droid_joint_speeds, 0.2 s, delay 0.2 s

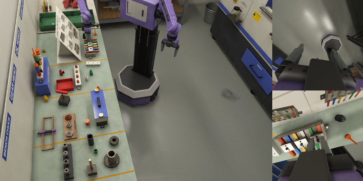R joints 76 73 98 122 -63 -106 135, 423 -282 80, 0 0 -100, -80 -61 0, 24. L joints 161 -14 -42 116 46 -72 -32, 380 431 246, 0 0 -100, 0 -100 0, 94. Torso joints 774. Base. Camera 1646 858 1351, -57 -30 -76, -52 85 6

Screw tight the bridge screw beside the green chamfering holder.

[-0.04, 0.01, 0.05, 0.01, -0.02, 0.01, -2.22, 0.74, 0.00, 0.00, 0.00, 0.00, 0.00, 0.00, 0.00, 0.00, 0.000, 0.000, 0.000, 0.00]
